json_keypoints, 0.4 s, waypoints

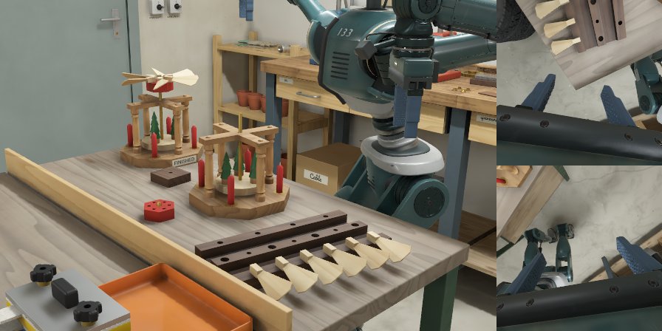R 304 -326 360, 0 0 -100, 0 -100 0, 110. L 167 543 239, 0 0 -100, -17 -98 0, 72. Base. Camera 607 1489 500, -16 -93 -32, -99 17 1
{"right": {"points": [303.8, -325.6, 479.9, 303.7, -260.5, 360.0, 303.7, -390.5, 359.9]}, "left": {"points": [166.8, 542.7, 358.9, 158.7, 497.5, 239.0, 174.7, 587.7, 238.9]}, "base": [0.0, 0.0, 0.000]}

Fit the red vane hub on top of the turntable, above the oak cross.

{"right": {"points": [303.7, -325.0, 480.6, 303.6, -259.9, 360.6, 303.5, -389.9, 360.5]}, "left": {"points": [254.2, 517.8, 328.9, 246.0, 472.5, 209.0, 261.6, 562.8, 208.8]}, "base": [-0.3, 0.4, 0.000]}
